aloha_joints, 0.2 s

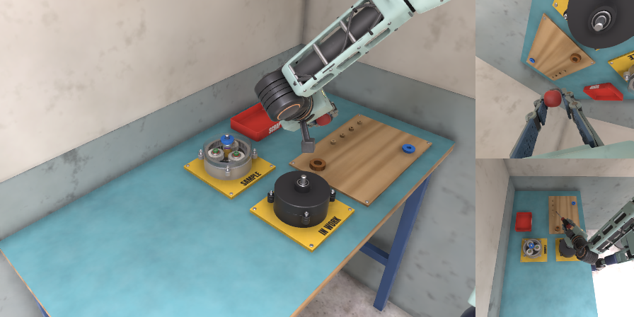R joints -12 36 19 102 -64 82 -85, 522 -6 1081, 17 -81 -57, 60 54 -59, 32. Torso joints 418. Base. Camera 83 720 1583, 56 -57 -60, -72 -70 -1
[-0.210, 0.625, 0.327, 1.784, -1.109, 1.429, -1.488, 0.23, 0.418, 0.000, 0.000, 0.000]

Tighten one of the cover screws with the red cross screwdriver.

[-0.110, 0.570, 0.390, 1.720, -0.858, 1.475, -1.687, 0.00, 0.418, 0.000, 0.000, 0.000]
